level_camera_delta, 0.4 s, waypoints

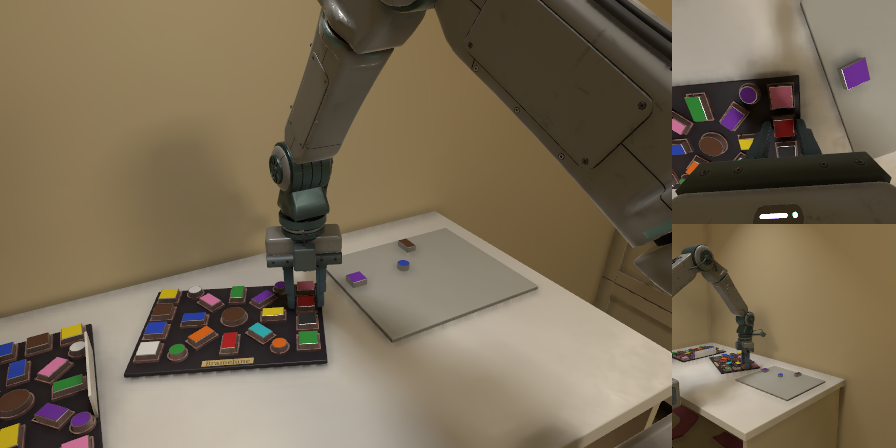R -52 443 623, 0 100 -1, 100 1 9, 35. Base. Camera 469, 0 45 89, 100 1 0

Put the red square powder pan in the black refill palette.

R501455499500500500500 B500500500
